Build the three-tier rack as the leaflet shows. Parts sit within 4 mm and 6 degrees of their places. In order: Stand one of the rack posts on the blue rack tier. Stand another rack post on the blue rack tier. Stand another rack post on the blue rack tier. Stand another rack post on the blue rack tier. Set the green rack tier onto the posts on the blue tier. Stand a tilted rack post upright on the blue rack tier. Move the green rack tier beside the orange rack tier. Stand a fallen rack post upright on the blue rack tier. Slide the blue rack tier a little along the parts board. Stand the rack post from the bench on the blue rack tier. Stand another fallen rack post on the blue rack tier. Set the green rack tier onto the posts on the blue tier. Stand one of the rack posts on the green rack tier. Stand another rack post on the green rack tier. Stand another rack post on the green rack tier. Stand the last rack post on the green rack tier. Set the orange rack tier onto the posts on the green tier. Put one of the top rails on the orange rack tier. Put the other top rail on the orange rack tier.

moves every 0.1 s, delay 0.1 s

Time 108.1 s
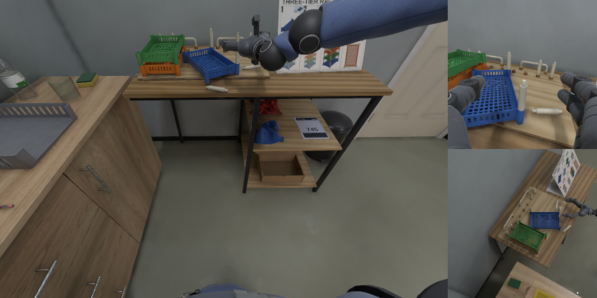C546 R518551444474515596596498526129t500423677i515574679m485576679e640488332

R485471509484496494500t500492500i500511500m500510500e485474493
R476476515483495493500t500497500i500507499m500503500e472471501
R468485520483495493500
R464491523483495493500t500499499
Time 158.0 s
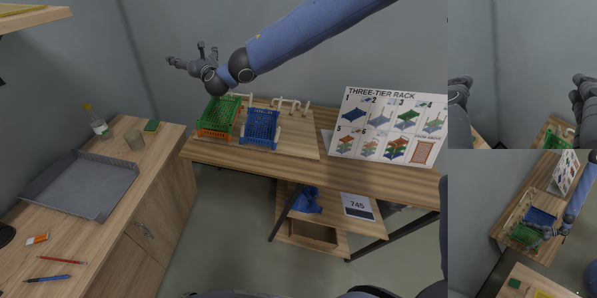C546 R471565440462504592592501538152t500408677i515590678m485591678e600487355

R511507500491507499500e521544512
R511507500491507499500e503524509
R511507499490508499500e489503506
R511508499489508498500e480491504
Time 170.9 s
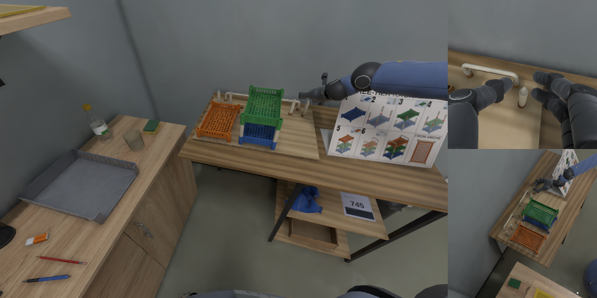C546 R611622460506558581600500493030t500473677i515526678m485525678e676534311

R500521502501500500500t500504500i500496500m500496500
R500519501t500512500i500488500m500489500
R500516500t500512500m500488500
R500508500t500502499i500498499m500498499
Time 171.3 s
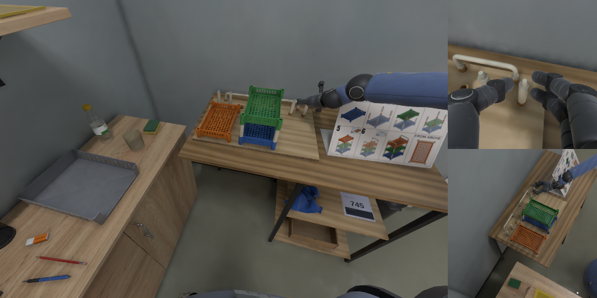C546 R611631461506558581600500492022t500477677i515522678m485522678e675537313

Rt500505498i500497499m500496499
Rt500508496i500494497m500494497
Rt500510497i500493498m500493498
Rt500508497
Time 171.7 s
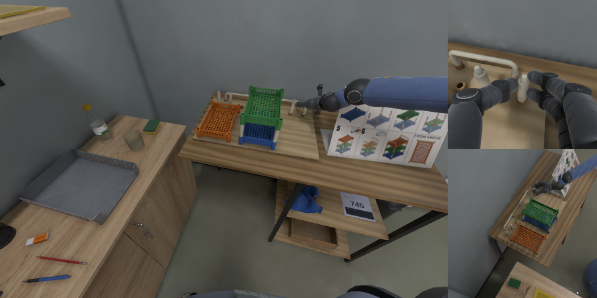C546 R611634461506558582600500493011t500483676i515517677m485517677e675538314

hold
R499496499i500494498
R499487499
R498476498
R494465494500501500500
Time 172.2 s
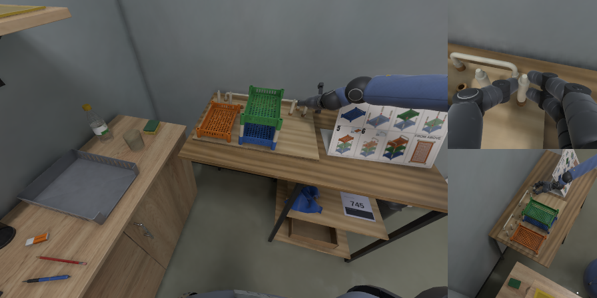C546 R611631461506557582600500493011t500483676i515516677m485517677e675537313

R489460487e501485495
R479461477499502500500
R470466468499503499500
R466469464499503499500
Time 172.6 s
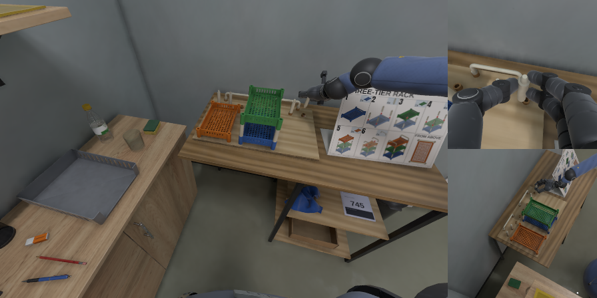C546 R606615454508558581600500490011t500483676i515516677m485517677e676531310

R466470463499503500500
R466470462499503500500e490478508
R466470462498503499500
R465470463498503499500
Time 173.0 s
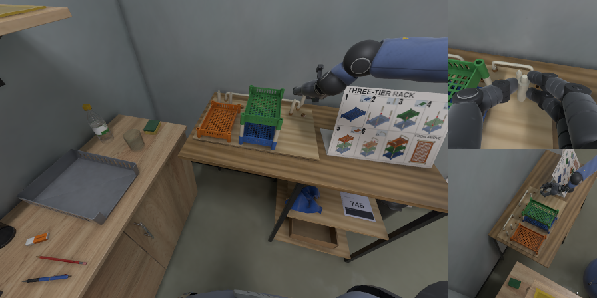C546 R592603438511558581599500487011t500483676i515516677m485517677e674524312

R464471462498504499500
R464473461498504499500e472465521
R463477460498504499500e468461522
R462482459498504499500e462461525
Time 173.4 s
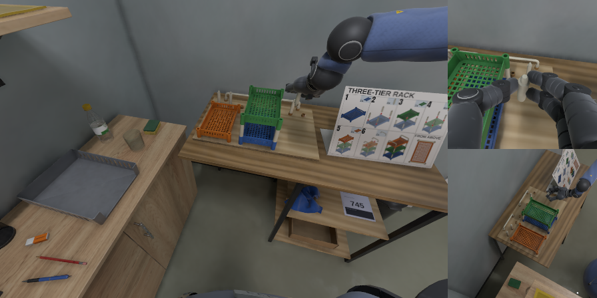C546 R578592422514559579598499483011t500483676i515516677m485517677e665510319

R462486458498504499500e455458526
R465491461498504499500e448450522
R468494465499504499500e446449518
R475496472499503499500e453457511
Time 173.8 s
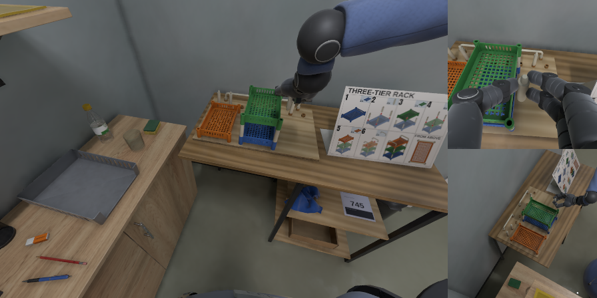C546 R564587406518561578598499478011t500483676i515516677m485517677e646491328

R483499480e465466503
R492499489e482481499
R497499495
Ri500493497
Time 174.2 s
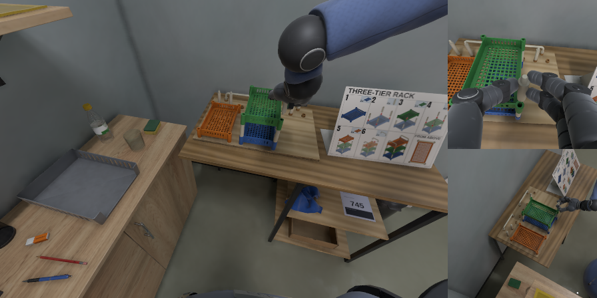C546 R558587399520561577597498476011t500483676i515516677m485517677e630476331

hold
hold
hold
R498499498
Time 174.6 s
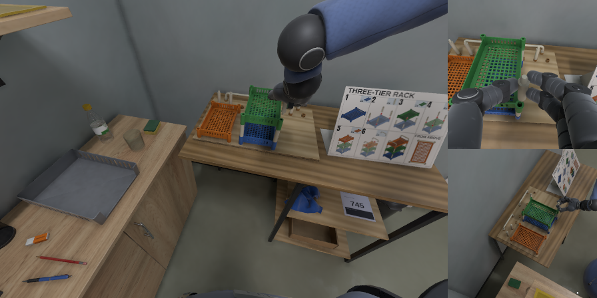C546 R558587399520561577597498476010t500483676i515516677m485517677e630475331

R497499498
hold
hold
hold
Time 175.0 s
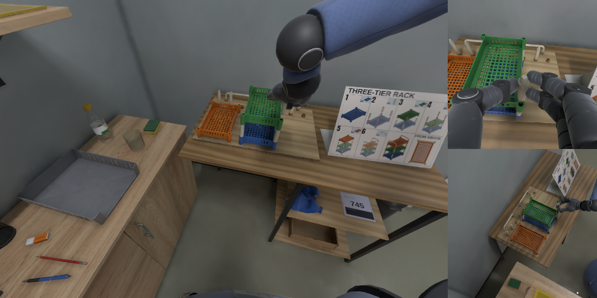C546 R557587399520561577597498476010t500483676i515516677m485517677e629475331

R499504496500500501500e499497498
R498510494501500502500e491490498
R497512495e489492501
R498512497e491497503
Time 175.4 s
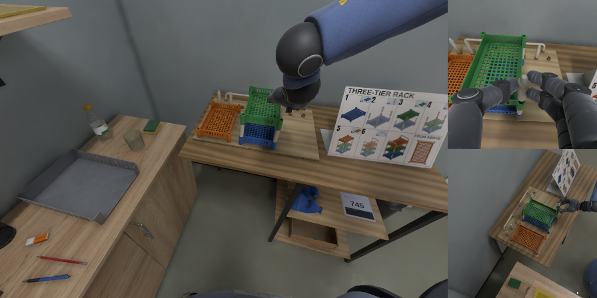C546 R557590398519561577597500476010t500483676i515516677m485517677e626472331

R499512498e493499504
R499511498e494500503
R500506499e499501501
Re504503500
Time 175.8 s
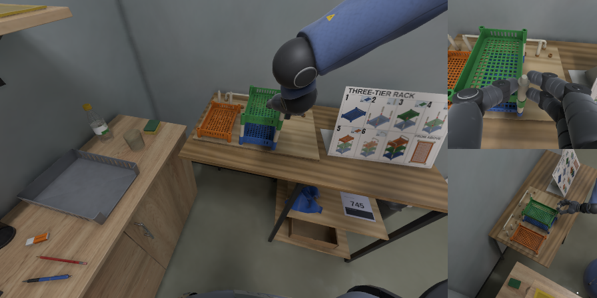C546 R557595398519561577597500476010t500484676i515516677m485517677e620469333

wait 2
Rt500505498i500495498m500495498
Rt500502500i500498500m500498500
R499499499t500499500i500501500m500501500
Rt500498500i500502500m500502500
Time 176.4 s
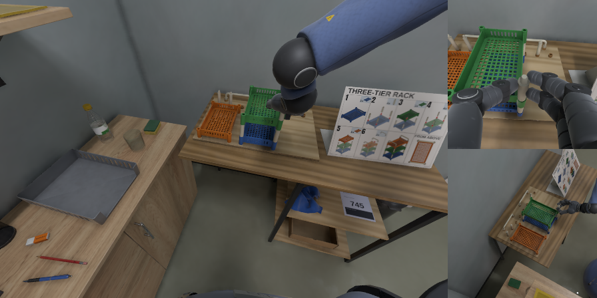C546 R557595398519561577597500476011t500483676i515516677m485517677e620469333

Rt500497500i500503500m500504500
Rt500496500i500504500m500505500
Rt500493500i500507500m500507500
Rt500494500
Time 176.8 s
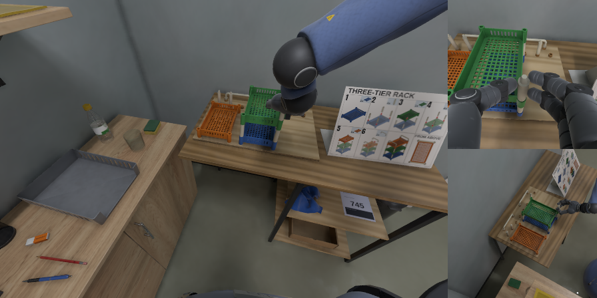C546 R558595398519561577597500476017t500480676i515519677m485520678e620469333

Ri500504501
Ri500502501
hold
Rt500499500
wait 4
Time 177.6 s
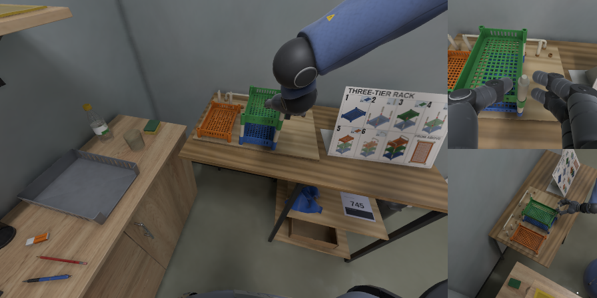C546 R558595398519561577597500476030t500473676i515525678m485526678e620469333

R499499499
R500499499
hold
R499499498
hold
R498497499
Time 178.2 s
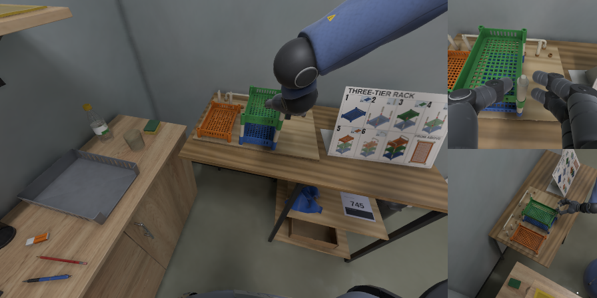C546 R558596398519561577597500476030t500473676i515525678m485526678e620469333

R499488499
R499478499
R501468501
R504463507500498500500e529492469
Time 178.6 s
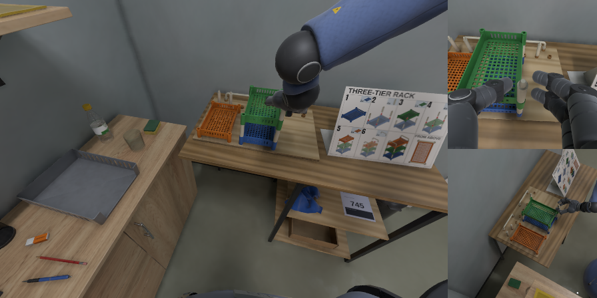C546 R558591398519561577597500476030t500473676i515525678m485526678e622467330

R513475521500496500500e544506469
R522491535501493500500e560530475
R527502544501491500500e568548479
R529505546501491500500e565553480
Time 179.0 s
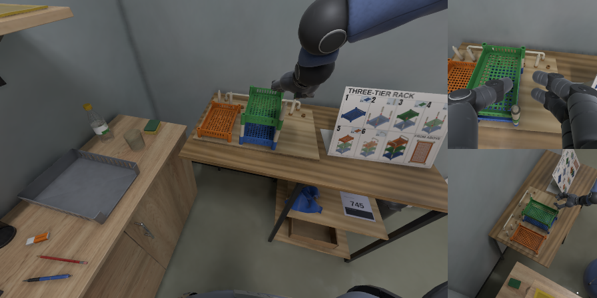C546 R563581407515561578598500481030t500473676i515525678m485526678e639469319

R529504545501491500500e559552478
R528503544502490501500
R527502543502490501500e550562481
R528503543502491500500e543564486
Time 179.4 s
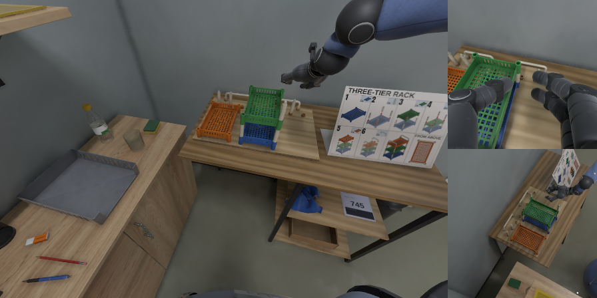C546 R575583427505560580600500494030t500473676i515525678m485526678e660488310

R529504544502491500500
R529505545502491501500
R526509543502491501500
R524516540502491500500e508524501
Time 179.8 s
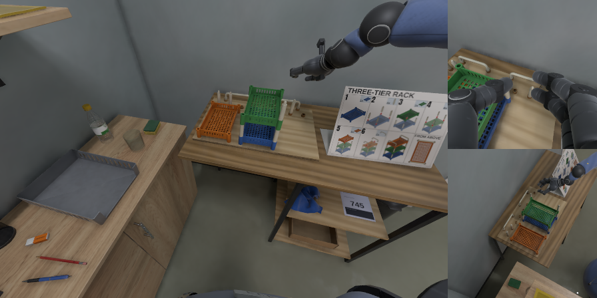C546 R587585446494559580600500507030t500473676i515525678m485526678e672508307

R519525532502493500500e505522504
R513534523502495501500e503522507
R506541512e501522509
R501543505501499500500
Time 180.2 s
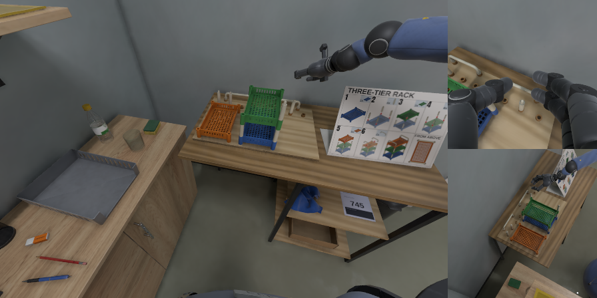C546 R595595461486558580598500517030t500473676i515525678m485526678e674515309

R498542501e502529509
R497539499e503532508
R498533498
R497523499
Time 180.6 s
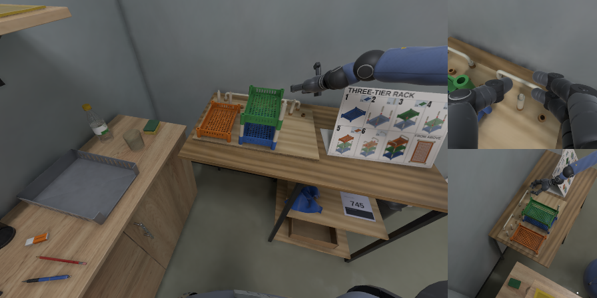C546 R595613462485558580598500518030t500473676i515525678m485526678e674525312

R497511499
hold
hold
R499498499
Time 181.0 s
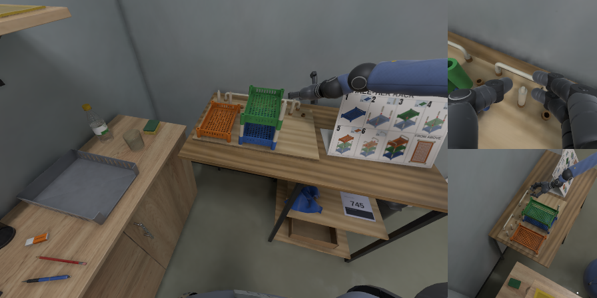C546 R595620462485558580598500518030t500473676i515525678m485526678e674529314

R499499499
R499505500
R499513502
R499520503
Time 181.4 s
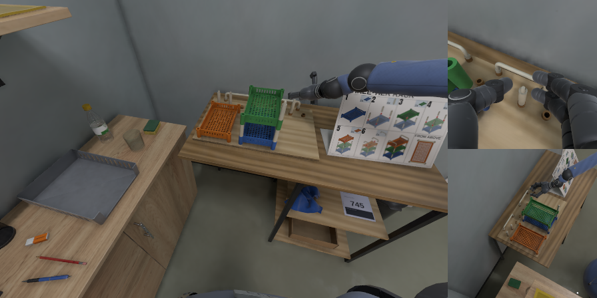C546 R595621463485558580598500518030t500473676i515525678m485526678e673529314

R499523503t500501500i500497500m500499500
R499520502t500510500i500489500m500490500
R499516501t500511501i500488500m500489501e496506507
R499509500t500510501i500495500m500489501
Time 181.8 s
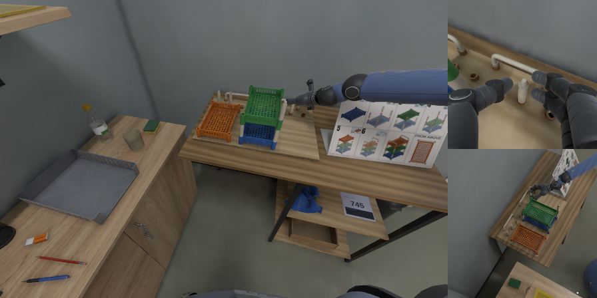C546 R595631464485558580598500518025t500475676i515522678m485524678e672533317

Rt500505500i500496500m500495500
Ri500497499m500498499
Rt500506496i500493497m500495497
Rt500508496i500492497m500493497
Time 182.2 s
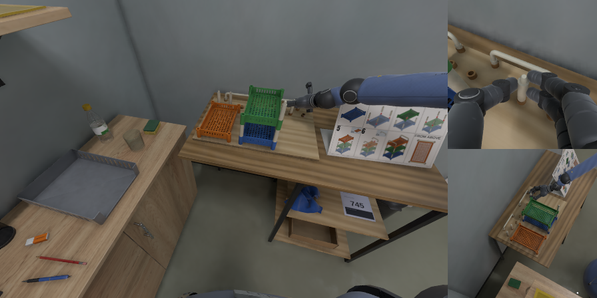C546 R595633465485558580598500518012t500482678i515516679m485517679e671534319

Rt500509496m500493497
Rm500493497
R499492499
R499482499
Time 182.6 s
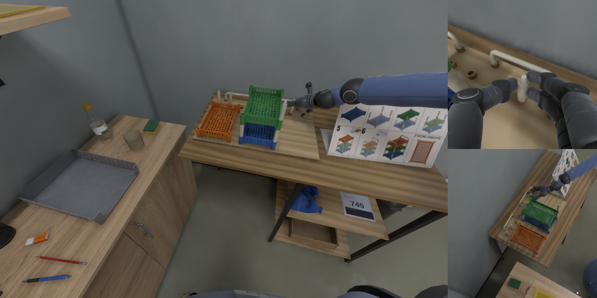C546 R595633465485558580598500518011t500483676i515515678m485517678e671534319

R499469499
R500460499
R501452499e504485490
R502448499e503482490
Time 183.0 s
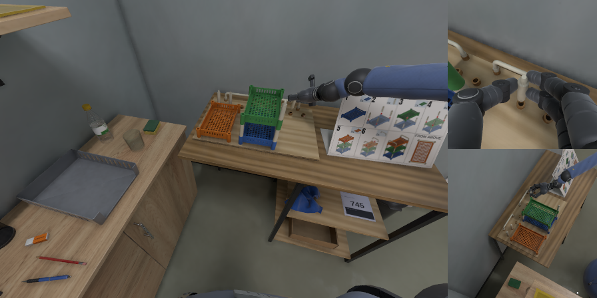C546 R595623465485558580598500518010t500483676i515515678m485516678e673530315

R502446498e503481489
R502446498e502482490
R502446499e501483491
R500448499e500482492
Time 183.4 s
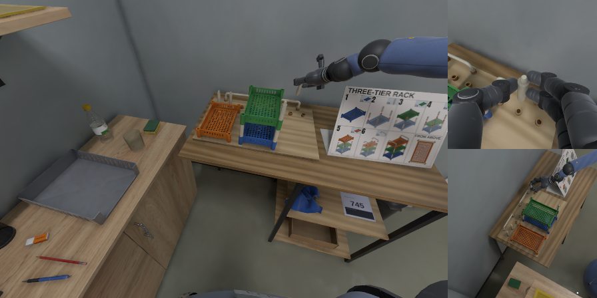C546 R596601464485557581598500518010t500483676i515515678m485516678e674522310

R490458497499503500500
R478472494499507499500
R467488493499509499500
R463500493498510499500
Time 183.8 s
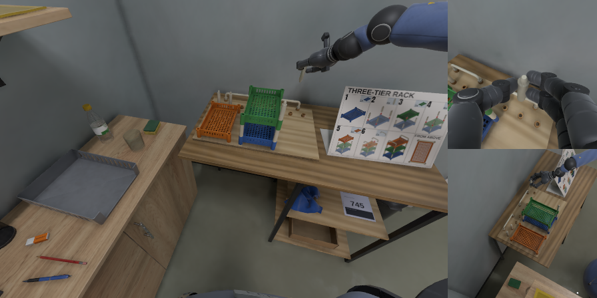C546 R593584463488558581599500514010t500483676i515515678m485516678e671514311

R463507493498510499500
R464507493498510499500e466482533
R470505493498509499500
R476503494499507499500
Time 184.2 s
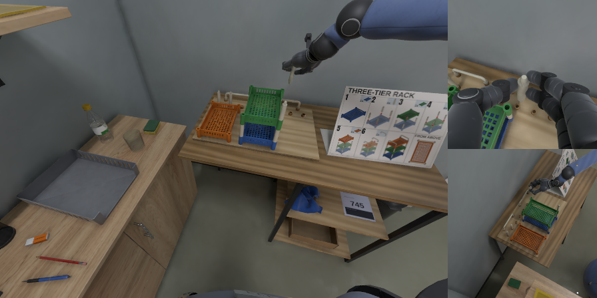C546 R579586460500560580600500500010t500483676i515515678m485516678e660506323

R486502496
hold
hold
hold
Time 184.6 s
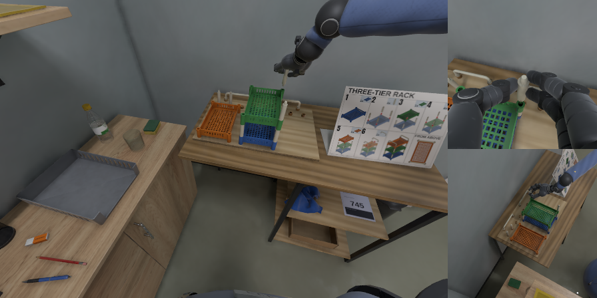C546 R573587459506561579600499494010t500483676i515515678m485516678e653503329

R498503496
R498508494
R499511495
R499511497
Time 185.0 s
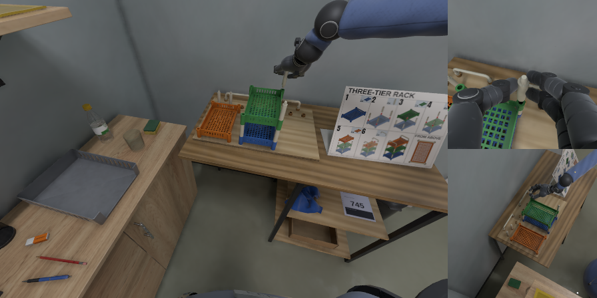C546 R572589458506561579600499494010t500483676i515515678m485516678e653504329

R499511499
R499510499
hold
hold
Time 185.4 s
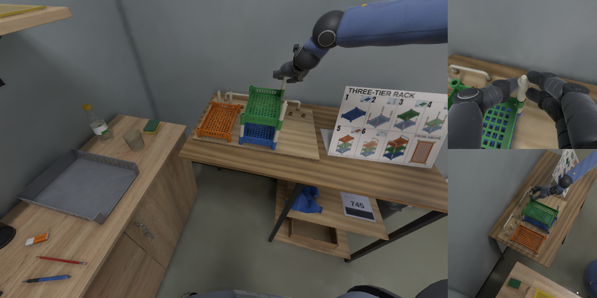C546 R573595458506561579600499494010t500483676i515515678m485516678e653506330

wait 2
R499500499500500500500t500504498i500496498m500497499
Rt500499500i500499500m500499500
Rt500498500i500502500m500502500
Rt500498500i500503500m500503500
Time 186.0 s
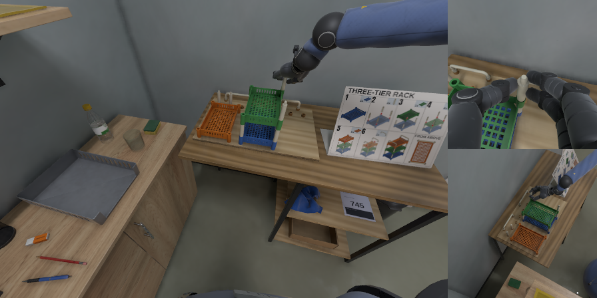C546 R573595458506561579600499493012t500482676i515515678m485517678e654507330

R498499499t500497500i500504500m500504500
Rt500492500i500509500m500508500
Rt500493500m500506500
hold
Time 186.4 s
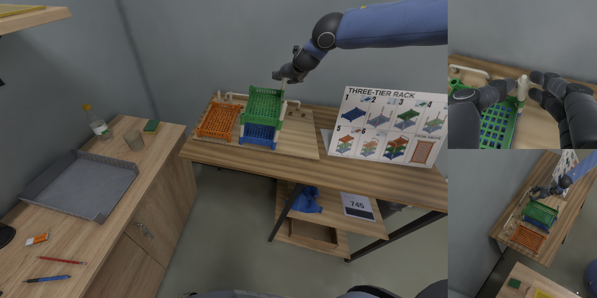C546 R572595458506561579600499494024t500476676i515522678m485522678e653507330

hold
Rm500501500
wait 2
R499488499
R499476499e500491495
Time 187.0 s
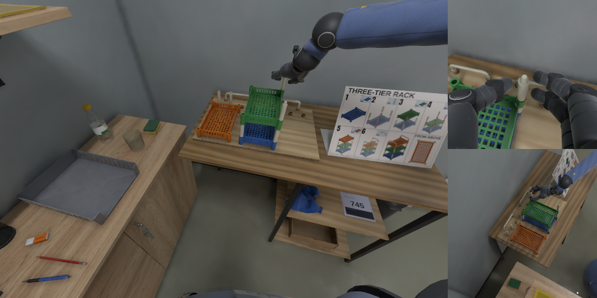C546 R572595458506561579600499494030t500473676i515526678m485525678e654507330

R499464498e499485493
R497457499e498483493
R488457503500501500500e490483501
R477464508e479482510
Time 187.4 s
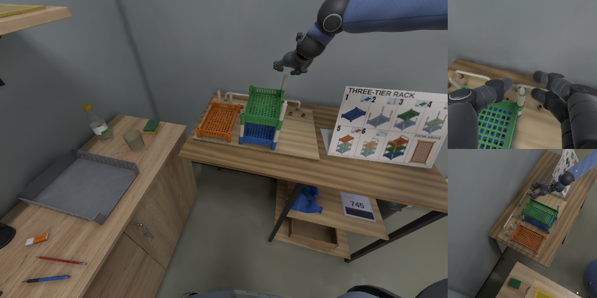C546 R572582458505561579600499494030t500473676i515526678m485525678e653500327

R463480513501502500500e467485522
R452493516e458490531
R448505518501502499500e455496535
R450512517502502499500e454501535
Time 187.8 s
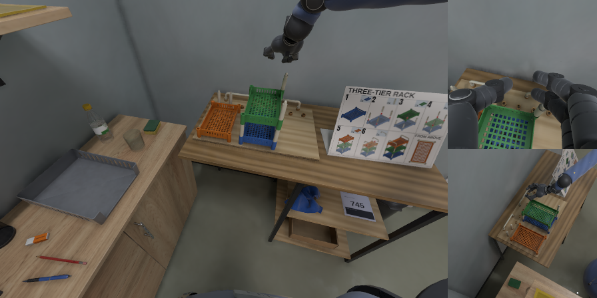C546 R558572463507560579600500492030t500473676i515526678m485525678e640493335

R453521515e456507533
R456526514501501500500
R458530513501501500500
R458532513502501500500
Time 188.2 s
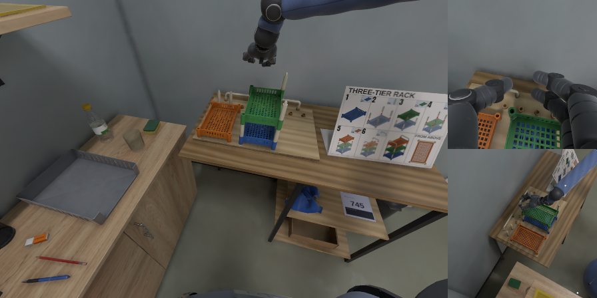C546 R539581470509559580599499489030t500473676i515526678m485525678e620494349

R458533513502501500500
R458533513501501500500
R458532513501501500500e456522524
R458532513501501500500
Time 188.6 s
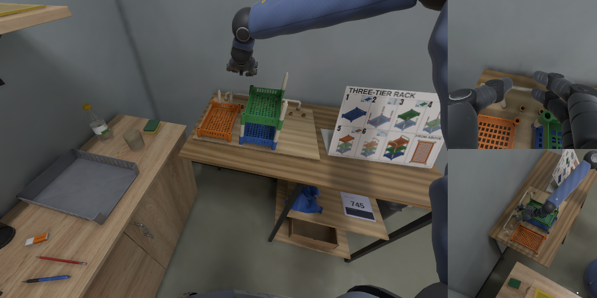C546 R521596477510558581599500488030t500473676i515526678m485525678e602502361

R458532513502502500500
R460532513502502500500
R463529511
R469524509
